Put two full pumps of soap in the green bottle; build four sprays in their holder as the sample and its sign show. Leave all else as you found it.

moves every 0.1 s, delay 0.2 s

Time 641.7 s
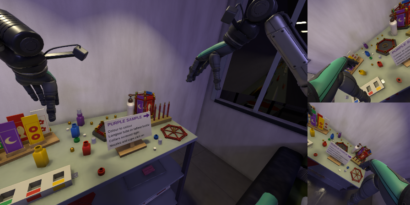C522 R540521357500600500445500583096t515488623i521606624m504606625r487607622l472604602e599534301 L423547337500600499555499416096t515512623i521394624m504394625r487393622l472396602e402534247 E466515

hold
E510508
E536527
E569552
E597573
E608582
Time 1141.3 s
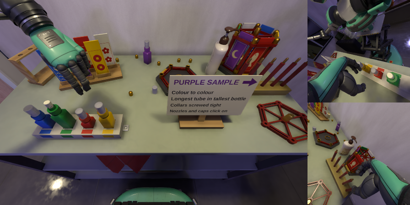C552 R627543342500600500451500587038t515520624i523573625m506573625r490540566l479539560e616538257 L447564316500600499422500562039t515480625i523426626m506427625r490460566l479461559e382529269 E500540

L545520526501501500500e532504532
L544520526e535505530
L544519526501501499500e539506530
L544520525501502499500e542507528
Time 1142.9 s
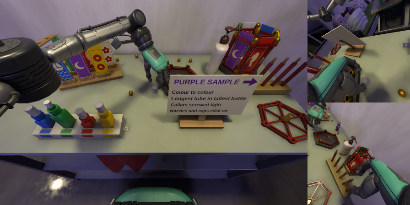C553 R627543342500600500451500587038t515520624i523573625m506573625r490540566l479539560e616538257 L498590346500600499424500566039t515480625i523426626m506427625r490460566l478461559e435537298 E500540

L499521505501499500500t500493499i500504499m500503499r500500499
L499522504t500497500i500503500m500502500r500501500
L500517502t500492498i500504499m500503499r500500499
L500510500t500501500i501500500m501500500r500500501
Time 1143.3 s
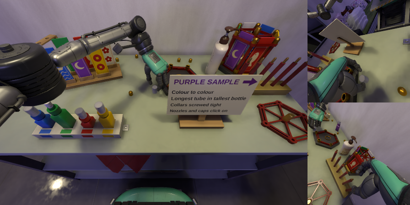C553 R627543342500600500451500587038t515520624i523573625m506573625r490540566l479539560e616538257 L498597347500600500424500565031t515475624i523430625m506429625r490460566l478461559e437540298 E500540

hold
Lt500504501
L500499500i500499500
hold
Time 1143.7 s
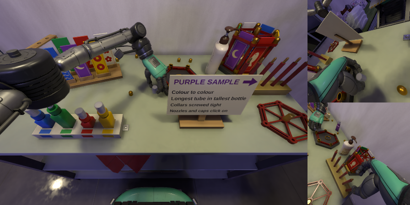C553 R627543342500600500451500587038t515520624i523573625m506573625r490540566l479539560e616538257 L498599347500600500424500565032t515477624i524430625m507430625r490460567l478461559e437542298 E500540

Lt500497500i499502500m500502500
Lt500495500i500504500m500504500
Lt500495500
L500499500t500495500i500504500m500504500
Lt500496500i500504500m500504500
Lt500496500i500504500m500504500
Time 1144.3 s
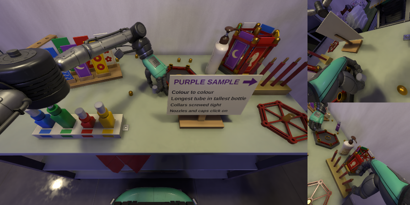C553 R627543342500600500451500587038t515520624i523573625m506573625r490540566l479539560e616538257 L498599347500600500424500565023t515471624i524434625m507434625r490460567l478461559e437541298 E500540

Lt500499500i500505500m500504500
Lt500501500i500499500m500502500
Lt501491498i499503499m499502499r500500499
L499497499t502482495i499506498m499505498r500500497l501500498
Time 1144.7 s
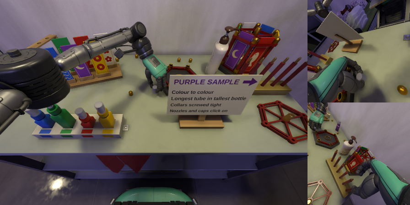C553 R627543342500600500451500587038t515520624i523573625m506573625r490540566l479539560e616538257 L498599347500600500424500565019t515471625i524437626m507437625r490460567l478461559e437541298 E500540

L498486498t502480493i498509497m499506497
L495474497500499499500m500507497r500500497l501499497e486487500
L483468490500497499500t502483494i498511497m500509497r500500497e466484497
L470467482500496500500i499512497r500500497l501500498e449485492
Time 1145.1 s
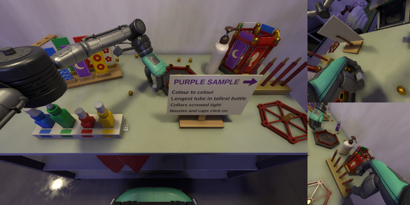C553 R627543342500600500451500587038t515520624i523573625m506573625r490540566l479539560e616538257 L497594347500600500424500565015t515467624i524436625m506437625r490460564l479461557e434539298 E500540

L462468477500495500500t502482494i499513496r500500497l500500498e443487486
L461468476499494500500t502481493i498513496m500509496r500500497l500500498e447487482
L460468476499494500500l500500498e451488478
L460471475499494500500r500499497l500499498e455490476
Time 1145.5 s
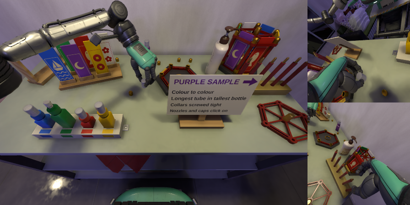C553 R627543342500600500451500587038t515520624i523573625m506573625r490540566l479539560e616538257 L483580338500600501419500559015t515467624i525437625m506438625r490460560l479460554e412533292 E500540

L459473474499494500500e457491472
L457475474499495500500e460492469
L456476474499495500500t502480493r499499498l500499499
L456477474499494500500
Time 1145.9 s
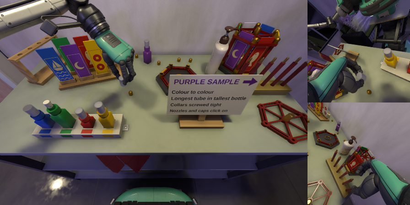C553 R627543342500600500451500587038t515520624i523573625m506573625r490540566l479539560e616538257 L467570329500600501415500552015t515467624i524436625m507438625r490459558l479459552e397529284 E500540

L456478473499494500500
L456480473499494500500r500498499l500500499
L455483473499495500500
L454486473499495500500
